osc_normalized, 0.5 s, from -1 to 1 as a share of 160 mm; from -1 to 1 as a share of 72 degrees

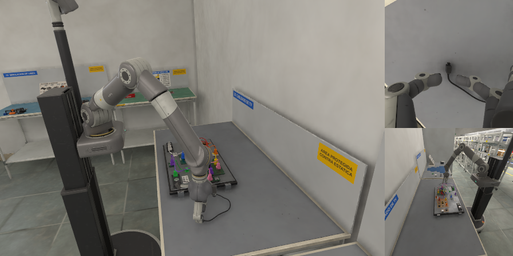R 468 -411 40, 0 1 -100, 46 89 1, 26, tips 0 -26 158, 30 125 157, 0 23 160, -30 124 157. Base. Camera 302 -1188 739, 18 92 -36, 98 -21 -6

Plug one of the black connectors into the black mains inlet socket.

[-0.002, 0.004, -0.184, 0.035, -0.019, 0.002, 0.67, 0.000, 0.000, 0.000, 0.000, 0.000, 0.000, 0.000, 0.000, 0.000, 0.000, 0.000, 0.000, 0.000, 0.000, 0.000]
